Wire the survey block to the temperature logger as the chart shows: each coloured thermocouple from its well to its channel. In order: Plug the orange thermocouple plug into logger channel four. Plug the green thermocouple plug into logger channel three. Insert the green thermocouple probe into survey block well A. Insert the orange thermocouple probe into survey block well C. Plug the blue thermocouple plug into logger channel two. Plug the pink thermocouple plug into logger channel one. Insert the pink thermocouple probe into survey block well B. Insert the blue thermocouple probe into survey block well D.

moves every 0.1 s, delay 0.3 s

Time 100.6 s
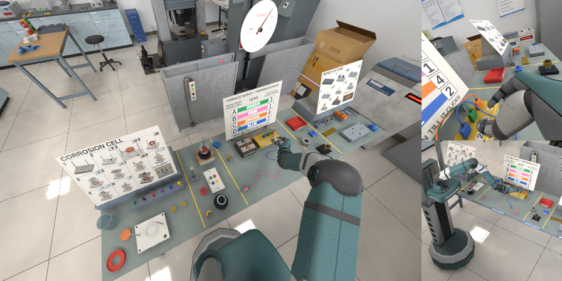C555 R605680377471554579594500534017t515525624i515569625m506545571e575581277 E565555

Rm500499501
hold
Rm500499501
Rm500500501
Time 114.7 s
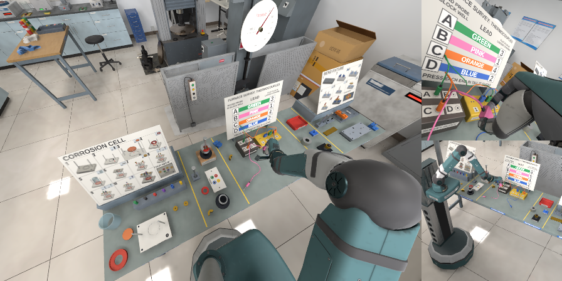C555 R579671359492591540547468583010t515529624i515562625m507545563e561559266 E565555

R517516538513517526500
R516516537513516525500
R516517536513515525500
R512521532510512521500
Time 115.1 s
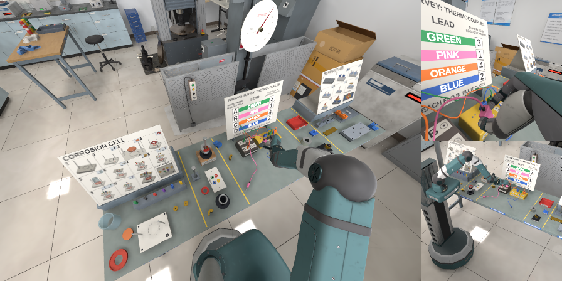C555 R585678376472575560577480561009t515530624i515563625m507545563e566574276 E565555

R507525526508508515500
R503522517505504508500
R501517509
R500509503
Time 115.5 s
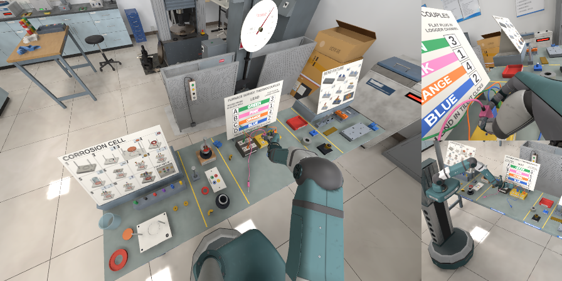C555 R589686391464555575590498544009t515530624i515563625m507545563e568592283 E565555

Rt501511497i502486496
R501500500t501506499i502491498
hold
R500500500t501508498
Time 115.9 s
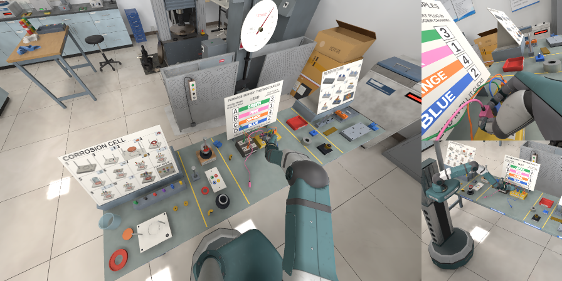C555 R589691393463553576590500544009t515529624i515563626m507545563e568598285 E565555

R500503500t501510497i501491497
R500506500
R500508499i501490497
R500507499
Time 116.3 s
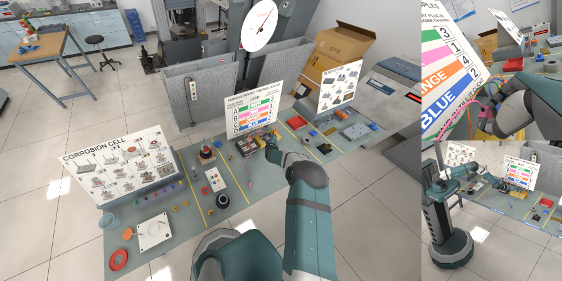C555 R589691393463553576590500544010t515528624i516562626m507545563e568598285 E565555

R500504500
Rt500511498i501489497
Rt501513497i502487496
Rt500516496i502485495
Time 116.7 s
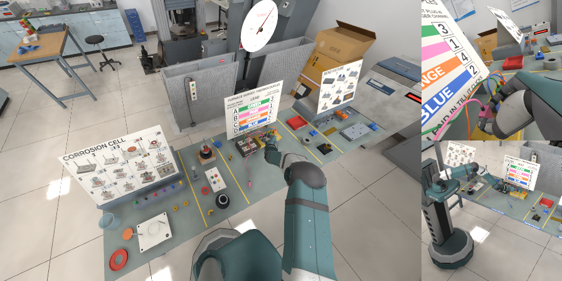C555 R589694393463553577590499544010t516528624i516562625m507545563e568601286 E565555

R500501500t501521493i503480492
R500505500t502527489i505473488
R500509500t502529488i505472487
R499511500
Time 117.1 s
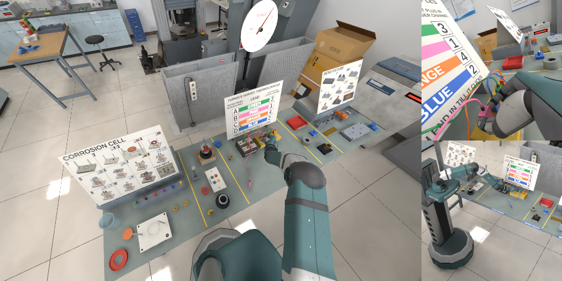C555 R589694393463553576590500544010t516529624i515562625m507545563e568601286 E565555

R500512500
R500513500
R499514501
hold
